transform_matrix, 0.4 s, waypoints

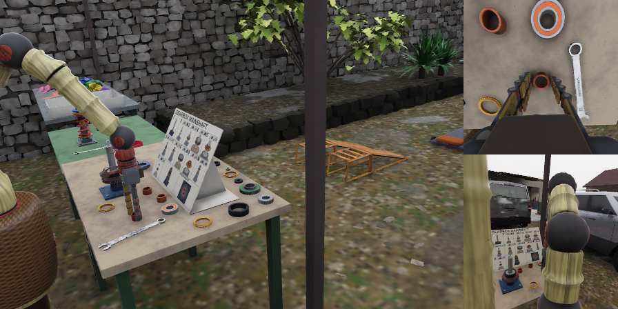R 493 -242 29, 0 1 -100, 4 -100 -1, 45. Base. Camera 319 -1499 670, 38 86 -35, 90 -43 -7
matrix: 0.999 0.043 -0.001 0.493 0.043 -0.999 0.008 -0.242 -0.001 -0.008 -1.000 0.029; gripper: 0.045
base: 0.000 0.000 0.000

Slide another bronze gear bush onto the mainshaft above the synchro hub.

matrix: 0.999 0.043 -0.007 0.493 0.043 -0.999 0.008 -0.242 -0.007 -0.009 -1.000 0.028; gripper: 0.005
